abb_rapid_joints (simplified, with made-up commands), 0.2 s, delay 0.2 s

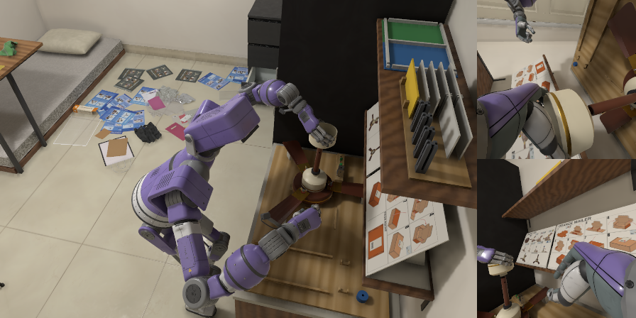R joints 66 55 -10 115 102 -54 24, 494 -145 1169, 3 82 -57, 85 27 44, 11, tips 15 28 124, 15 65 125, 7 44 74, -10 40 66. L joints 88 75 -31 124 81 -61 -49, 524 264 1162, 79 22 -57, -24 97 4, 96, tips 15 15 121, 21 -109 121, 4 -102 126, -12 -103 122. Torso joints 408. Base. Camera 454 -946 2181, -17 69 -71, 97 23 -1
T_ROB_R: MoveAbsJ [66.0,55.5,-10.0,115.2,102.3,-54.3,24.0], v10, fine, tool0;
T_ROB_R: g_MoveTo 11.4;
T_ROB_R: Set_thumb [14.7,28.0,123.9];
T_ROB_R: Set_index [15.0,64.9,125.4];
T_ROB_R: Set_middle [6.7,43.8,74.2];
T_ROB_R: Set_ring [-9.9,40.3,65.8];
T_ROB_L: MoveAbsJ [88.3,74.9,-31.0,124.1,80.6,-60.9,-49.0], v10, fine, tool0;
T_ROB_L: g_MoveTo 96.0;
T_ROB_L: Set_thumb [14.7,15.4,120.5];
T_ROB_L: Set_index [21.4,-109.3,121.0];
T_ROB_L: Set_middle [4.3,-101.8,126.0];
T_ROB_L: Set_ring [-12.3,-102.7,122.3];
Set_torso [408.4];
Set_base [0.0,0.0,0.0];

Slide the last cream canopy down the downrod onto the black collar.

T_ROB_R: MoveAbsJ [65.8,55.5,-10.0,115.2,102.3,-54.3,23.8], v10, fine, tool0;
T_ROB_R: Set_thumb [14.6,28.1,123.9];
T_ROB_R: Set_index [14.9,64.6,125.3];
T_ROB_R: Set_middle [6.6,43.9,74.2];
T_ROB_R: Set_ring [-9.9,40.5,65.0];
T_ROB_L: MoveAbsJ [95.1,69.7,-35.2,116.9,84.9,-69.7,-50.3], v150, fine, tool0;
T_ROB_L: g_MoveTo 91.2;
T_ROB_L: Set_thumb [12.1,10.0,121.7];
T_ROB_L: Set_index [20.3,-104.1,122.5];
T_ROB_L: Set_middle [4.8,-88.3,126.0];
T_ROB_L: Set_ring [-12.4,-102.9,122.4];
Set_base [0.0,0.2,0.0];
